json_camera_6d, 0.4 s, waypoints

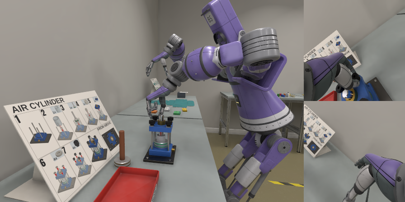R 36 -162 1093, -1 99 16, -100 -1 2, 96, tips 15 -12 123, 21 106 124, 4 106 125, -13 107 122. L 16 67 800, -1 99 14, 98 3 -19, 9, tips 14 -31 124, 15 -65 125, 6 -44 63, -10 -42 57. Base. Camera 350, 0 -99 -16
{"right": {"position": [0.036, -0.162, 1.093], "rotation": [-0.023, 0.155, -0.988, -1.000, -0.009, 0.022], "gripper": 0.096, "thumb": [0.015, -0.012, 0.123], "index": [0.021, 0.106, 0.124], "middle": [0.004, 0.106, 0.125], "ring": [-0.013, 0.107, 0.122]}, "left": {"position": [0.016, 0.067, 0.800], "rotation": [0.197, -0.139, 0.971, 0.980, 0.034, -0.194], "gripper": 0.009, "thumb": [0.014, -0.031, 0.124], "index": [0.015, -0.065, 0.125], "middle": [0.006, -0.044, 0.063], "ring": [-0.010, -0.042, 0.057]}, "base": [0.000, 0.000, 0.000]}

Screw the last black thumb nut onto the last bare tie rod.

{"right": {"position": [0.035, -0.161, 1.094], "rotation": [-0.024, 0.156, -0.987, -1.000, -0.009, 0.023], "gripper": 0.096, "thumb": [0.015, -0.012, 0.123], "index": [0.021, 0.106, 0.124], "middle": [0.004, 0.106, 0.125], "ring": [-0.013, 0.107, 0.122]}, "left": {"position": [0.015, 0.067, 0.800], "rotation": [0.723, -0.104, 0.683, 0.691, 0.115, -0.714], "gripper": 0.000, "thumb": [0.016, -0.041, 0.122], "index": [0.017, -0.054, 0.122], "middle": [0.006, -0.045, 0.062], "ring": [-0.010, -0.043, 0.056]}, "base": [0.000, 0.000, 0.000]}
